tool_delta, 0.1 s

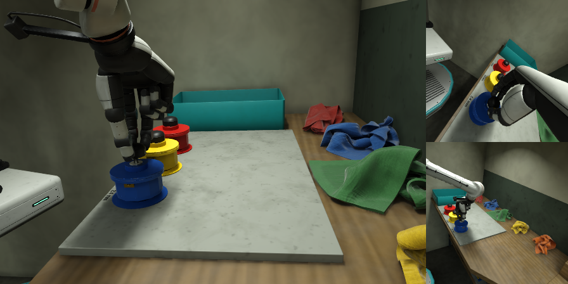R -153 178 572, 0 100 0, 12 0 99, 31, tips 22 38 177, 34 90 178, 9 91 178, -15 61 79, -31 60 72. Base. Camera 1095, -2 30 95, 100 5 0

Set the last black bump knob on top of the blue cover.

R500499505500500500485t501514497i499494498m499493497r500501500l501500500 B500500500
